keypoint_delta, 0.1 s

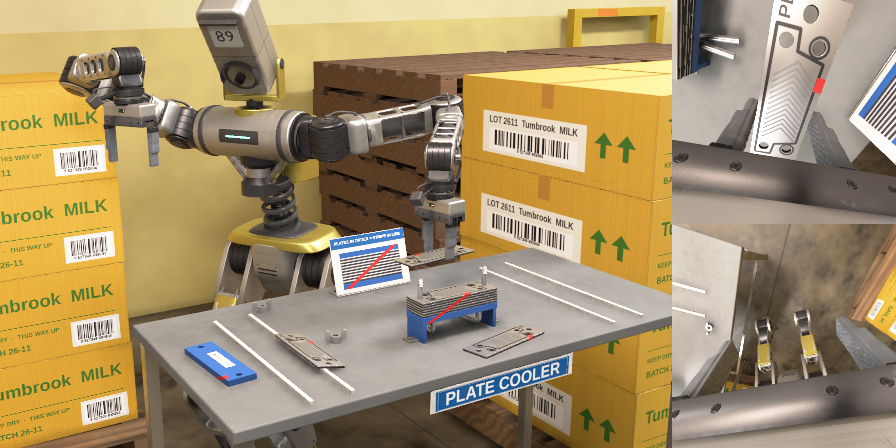R -448 331 1879, 0 100 0, -85 0 52, 110. L 216 538 1834, 0 100 0, -59 0 80, 57. Base. Camera 658, 0 25 97, 100 2 0

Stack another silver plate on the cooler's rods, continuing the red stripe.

R500500500 L500481491499500474502500528
